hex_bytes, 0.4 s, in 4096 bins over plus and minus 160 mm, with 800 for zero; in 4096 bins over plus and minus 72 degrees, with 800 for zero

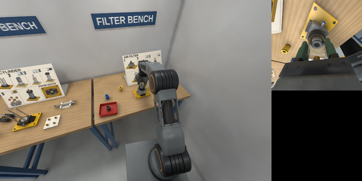R 56 540 600, 0 100 0, 87 0 -50, 49. Camera 659, 0 72 69, 100 0 0

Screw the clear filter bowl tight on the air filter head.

806802803801803C3D94D
